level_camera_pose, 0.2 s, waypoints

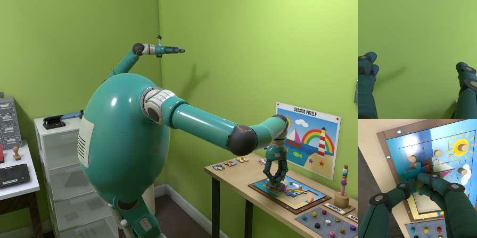R 369 591 1102, 0 100 0, 93 0 36, 2, tips 0 -9 146, 12 9 147, -12 10 147. L -2 117 1793, 96 7 25, 26 -2 -97, 126, tips 0 75 145, 12 -74 147, -12 -74 147. Base. Camera 650, -1 28 96, 100 3 0
R592648526500600500593500536002t500500500i500500500m500500500 L499529698596507525526498403126t500500500i500500500m500500500 B500500500

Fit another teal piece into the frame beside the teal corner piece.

R592650524500600500595500531000t500501499i500499499m500499499 L499529698596507526526498403126
